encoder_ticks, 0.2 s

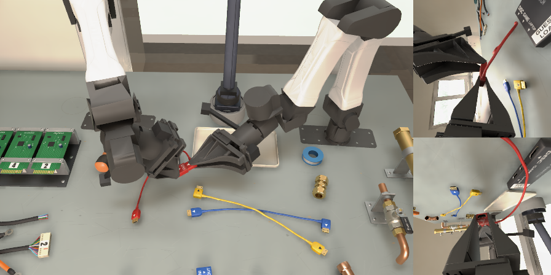R joints 22 4 112 66 45 -96, 286 -109 89, -30 65 -70, -89 -45 -4, 21. L joints 63 3 157 -56 108 88, 260 -64 95, 70 -68 -24, -9 25 -96, 9. Camera 773 4 737, -68 -5 -74, -9 100 0
2303,2094,3324,2798,2555,953,21,2764,2082,3834,1416,3280,3047,9

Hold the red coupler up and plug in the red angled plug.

2303,2092,3324,2794,2555,962,16,2764,2082,3833,1416,3285,3047,6
